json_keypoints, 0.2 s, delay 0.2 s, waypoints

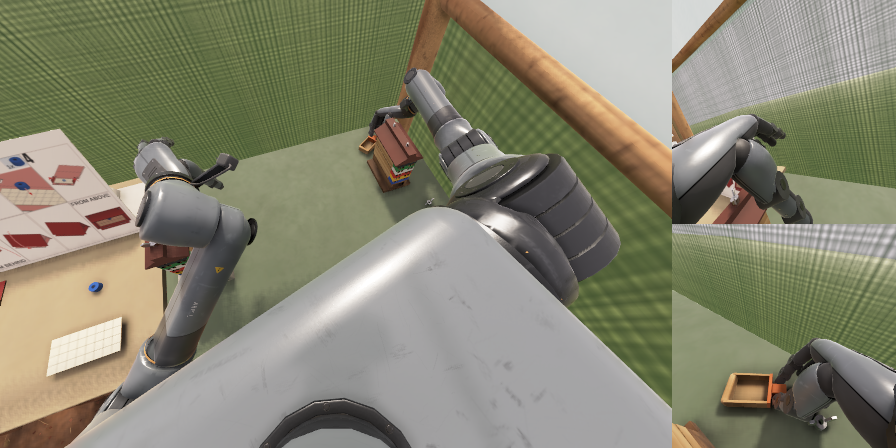R 553 -525 15, -12 48 -87, 99 0 -14, 1, tips 16 34 123, 25 59 125, 6 45 64, -13 42 57. L 507 39 282, 52 -22 -82, -82 -38 -42, 96, tips 17 13 122, 29 -106 123, 6 -107 125, -18 -107 121. Base. Camera 100 -34 642, 35 -24 -91, -57 -83 0
{"right": {"points": [566.9, -582.6, 118.9, 542.2, -524.9, 16.1, 563.3, -524.9, 13.2], "thumb": [16.3, 34.1, 123.5], "index": [24.6, 58.8, 124.6], "middle": [5.6, 44.9, 64.4], "ring": [-13.5, 42.0, 57.3]}, "left": {"points": [444.6, 66.3, 380.8, 459.4, 17.3, 257.8, 555.0, 61.6, 306.2], "thumb": [16.9, 12.6, 122.0], "index": [29.1, -106.0, 123.5], "middle": [5.6, -106.9, 124.6], "ring": [-18.0, -107.0, 121.0]}, "base": [0.0, 0.0, 0.000]}

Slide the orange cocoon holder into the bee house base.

{"right": {"points": [566.8, -582.3, 133.1, 542.9, -524.9, 30.0, 562.7, -524.9, 27.3], "thumb": [17.4, 40.3, 121.2], "index": [23.5, 52.4, 122.4], "middle": [5.6, 44.9, 64.3], "ring": [-13.2, 41.3, 57.8]}, "left": {"points": [443.9, 66.6, 380.4, 459.4, 17.1, 257.6, 554.6, 62.2, 306.2]}, "base": [0.0, 0.0, -0.001]}
